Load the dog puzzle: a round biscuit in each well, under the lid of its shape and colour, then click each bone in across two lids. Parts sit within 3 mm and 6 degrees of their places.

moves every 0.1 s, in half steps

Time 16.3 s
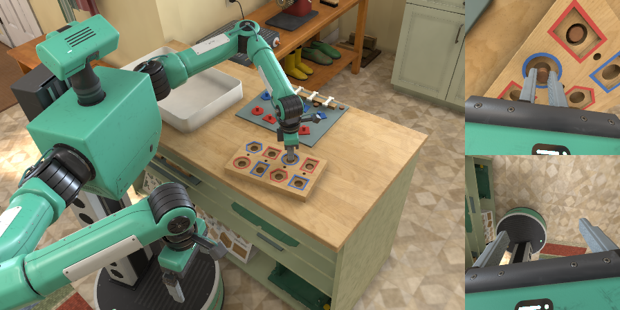C543 R462692362501600500461500408110e375652331 L529758513500600500498500400018e497679598

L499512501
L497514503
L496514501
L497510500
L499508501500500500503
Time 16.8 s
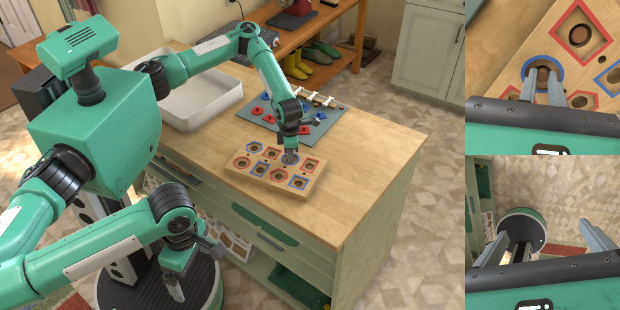C543 R462692362501600500461500408110e375652331 L528761513500600500498500400019e497681598

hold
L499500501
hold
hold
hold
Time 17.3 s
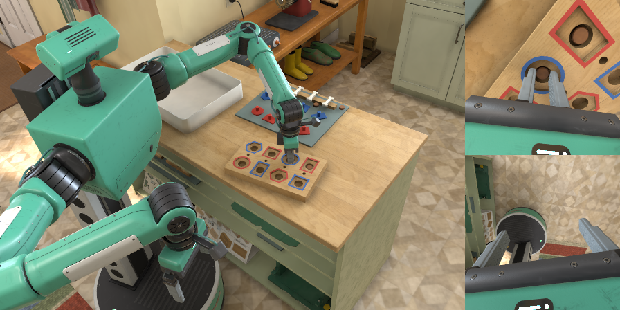C543 R462692362501600500461500408110e375652331 L528762514500600500498500400021e497681598

L499482501
L497468508500500500512
L499472542
L499486581
L502494603
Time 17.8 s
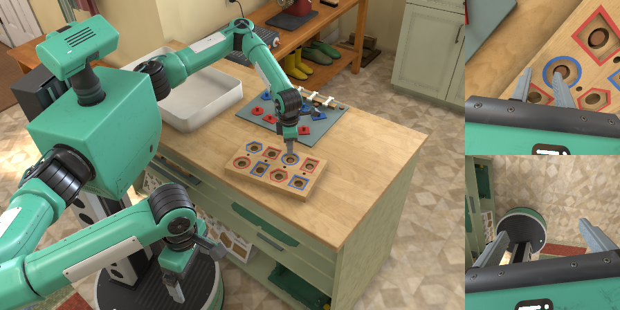C543 R462692362501600500461500408110e375652331 L529757524500600500498500400033e492680605

L500496610
L501498612
L501498612
L503498610
L500500608
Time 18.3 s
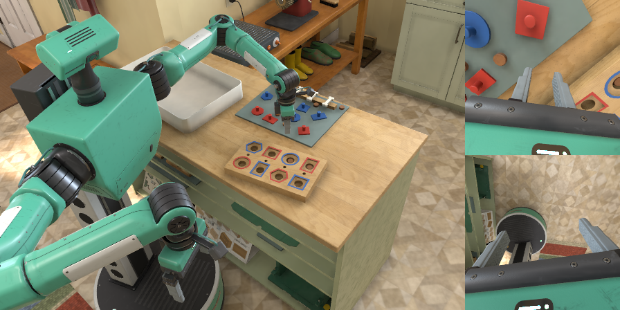C543 R462692362501600500461500408110e375652331 L529757553500600500498500400033e473682623

L499502595
L498502579
L500502555
L499502534
L500500514
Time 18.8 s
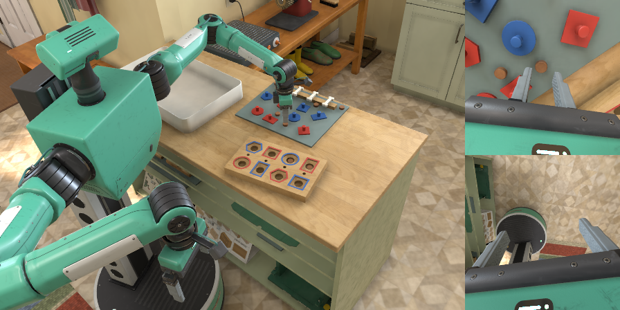C543 R462692362501600500461500408110e375652331 L529758569500600500498500400033e461684630

L498498504
hold
hold
L500512500
L500524500
L500530500
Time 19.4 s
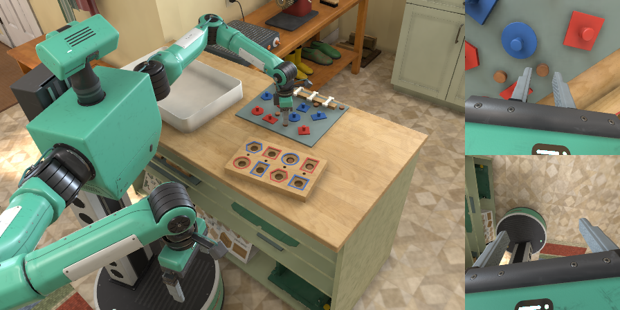C543 R462692362501600500461500408110e375652331 L530761569500600500498500400033e461684629

L497528500
L497520500
L497510500
L497504500
hold
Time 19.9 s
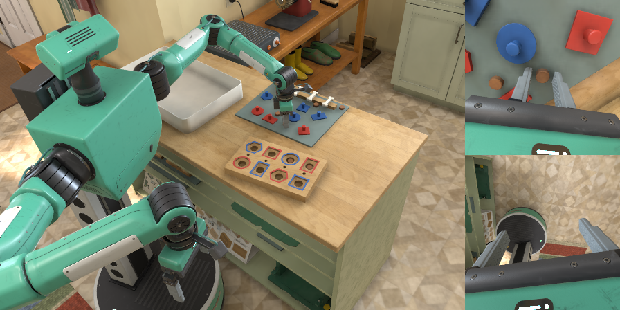C543 R462692362501600500461500408110e375652331 L530766569500600500498500400033e462684629

hold
L497498500500500500484
hold
hold
hold
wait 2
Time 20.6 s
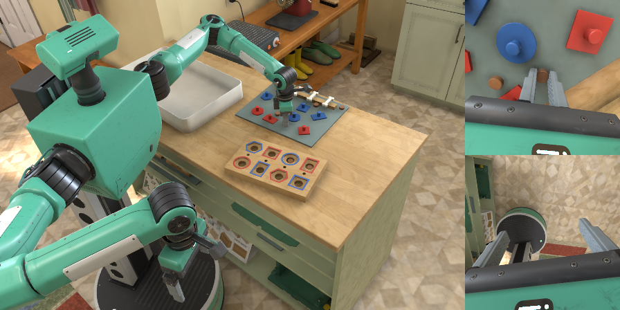C543 R462692362501600500461500408110e375652331 L530766569500600500498500400018e462684629

L499482499500498500500
L496466493500496500500
L488452473500492500500
L477450447500490500500
L471462423500488500500
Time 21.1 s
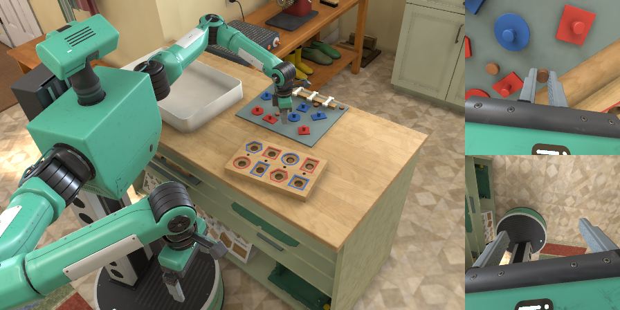C543 R462692362501600500461500408110e375652331 L527757564500600500503500400018e463684629

Re503502500 L465480409500488500500e546488473
L461494401500488500500
L463496400500488500500
L460500403500488500500
L463500406499488499500
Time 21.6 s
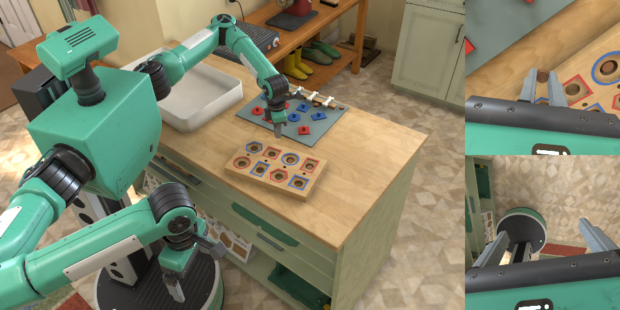C543 R462692362501600500461500408110e375652331 L518755539500600500515500401018e476681620

L467504419497488500500
L472506433499490501500e549492453
L481510454500492500500
L488510473
L493508490
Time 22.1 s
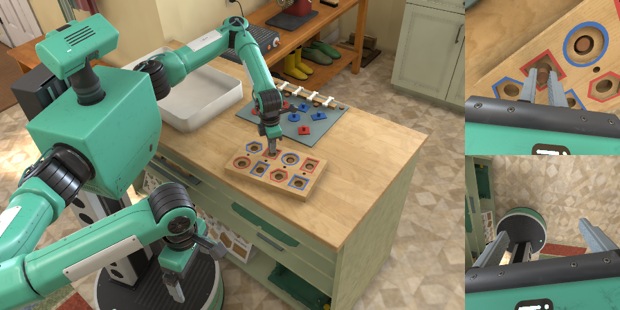C543 R462692362501600500461500408110e375652331 L513757523500600500523500403018e487680610

L497500500499500501500
L499498501
hold
hold
L499504501
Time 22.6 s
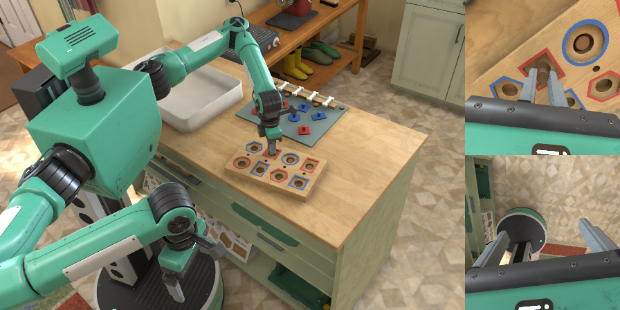C543 R462692362501600500461500408110e375652331 L512758523500600500523500403018e487680610

L500510503
L499514501
L499514501
L499510501
L499506501500498500504
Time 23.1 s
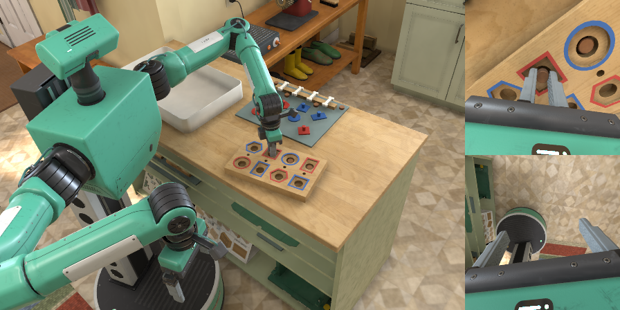C543 R462692362501600500461500408110e375652331 L512761523499600500523500403018e487681610

hold
hold
hold
hold
hold
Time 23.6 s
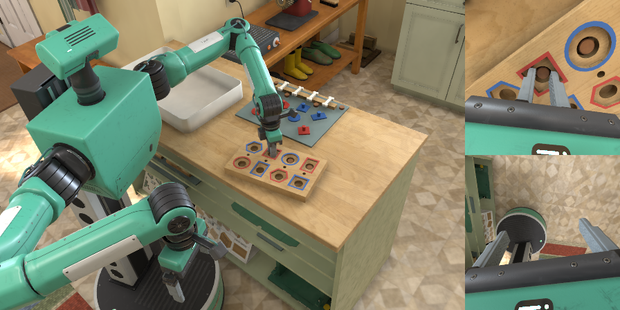C543 R462692362501600500461500408110e375652331 L512761523499600500523500403022e487682610

L499484501
L498472507500500500511
L503474538
L510486574500498500500
L515494599501494499500
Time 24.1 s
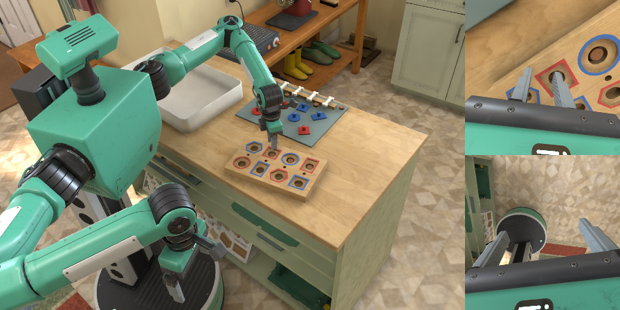C543 R462692362501600500461500408110e375652331 L514757533499600500524500403033e481681616

L516496606500494497500
L517498608500494500500
L516498606500494500500
L516500606
L516500606501496499500
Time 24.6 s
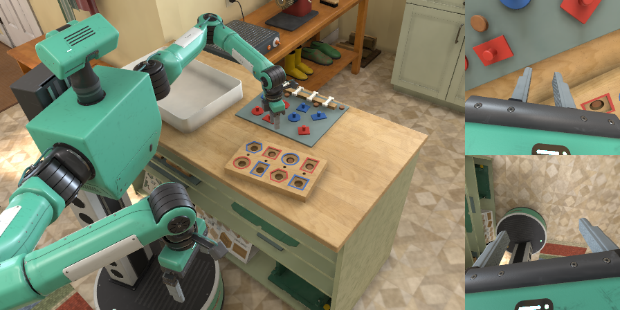C543 R462692362501600500461500408110e375652331 L519757561500600499529499404033e460683630

L517498605501494499500e440510527
L516498601500494500500e446512521
L513498589500494500500e456510514
L510500574e469506511
L507502551501496499500e483504505
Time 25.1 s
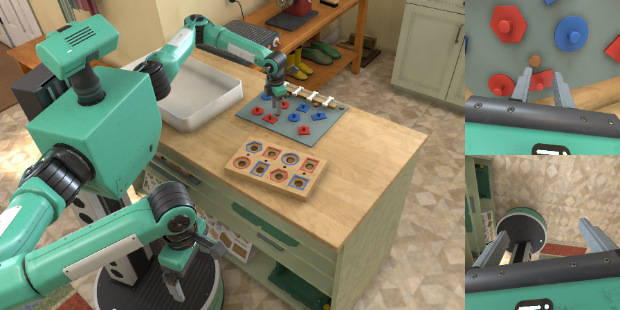C543 R462692362501600500461500408110e375652331 L523757585500600499533499406033e447685636

L502504531
L500502514
L498500504
hold
hold
L499510499
